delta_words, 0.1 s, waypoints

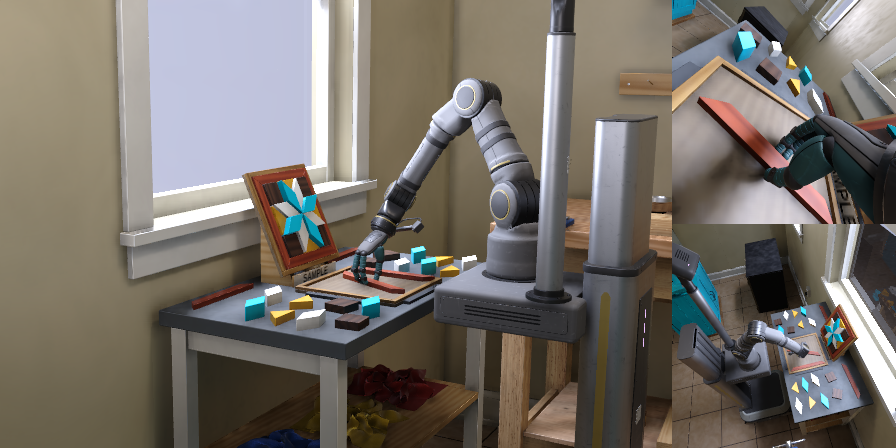R 84 503 2125, 1 100 -1, -80 1 -60, 23, tips 12 20 105, 17 55 106, 3 55 106. Base. Camera 527, 0 17 99, 100 -1 0

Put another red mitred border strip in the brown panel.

R up 20 cw 1 open 12t500496500i500507500m500507500 B500500500
